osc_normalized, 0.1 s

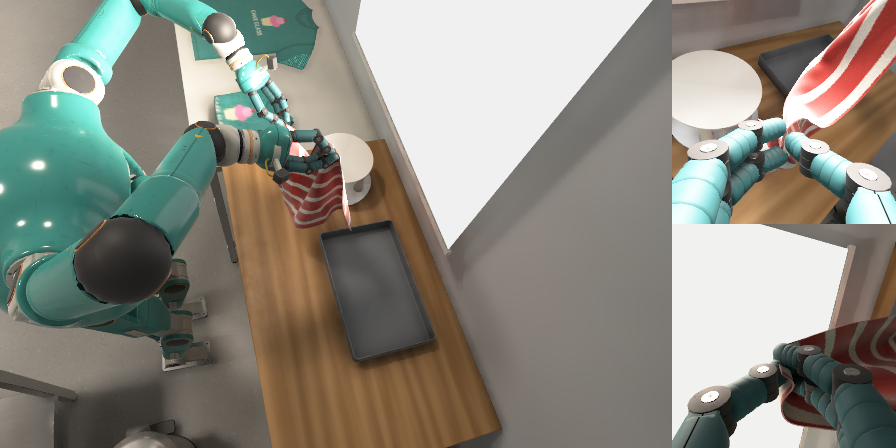R 516 -71 419, 95 1 -31, -30 -21 -93, 0, tips 0 -1 144, 12 0 146, -12 5 147. L 464 160 270, 46 -62 -64, -62 -74 27, 0, tips 0 9 146, 12 -7 148, -12 -4 146. Base. Camera 334 -547 1059, 21 44 -87, 96 -25 11

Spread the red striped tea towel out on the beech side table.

[-0.021, 0.044, 0.062, -0.105, -0.019, -0.054, 1.00, 0.000, 0.000, 0.000, 0.000, 0.000, 0.000, 0.000, 0.000, 0.000, -0.005, -0.007, -0.071, 0.040, -0.047, -0.037, 1.00, 0.000, 0.000, 0.000, 0.000, 0.000, 0.000, 0.000, 0.000, 0.000, 0.000, 0.000, 0.000]
